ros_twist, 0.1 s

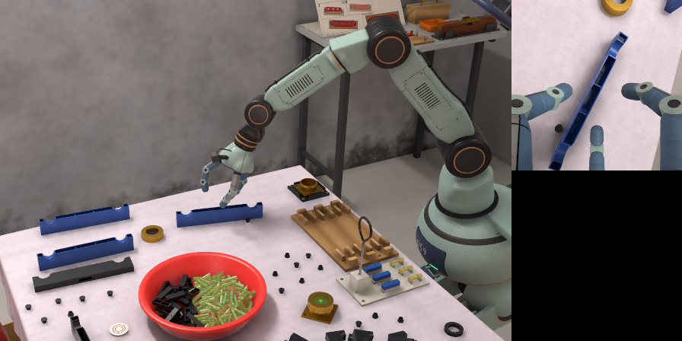R 579 -171 78, 42 -4 -91, -11 -99 0, 66, tips 0 -41 146, 36 21 146, -35 21 146. Base. Camera 1081 1427 1068, -31 -82 -48, -94 34 1

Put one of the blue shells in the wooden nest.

twist: {linear: {x: 0.000, y: -0.002, z: -0.099}, angular: {x: 0.00, y: 0.00, z: 0.00}}
gripper: {position: 0.048}
thumb: {thumb_x: 0.000, thumb_y: 0.060, thumb_z: 0.000}
index: {index_x: -0.050, index_y: -0.030, index_z: 0.000}
middle: {middle_x: 0.050, middle_y: -0.030, middle_z: 0.000}
cmd_vel: {linear: {x: 0.000, y: 0.000}, angular: {z: 0.00}}
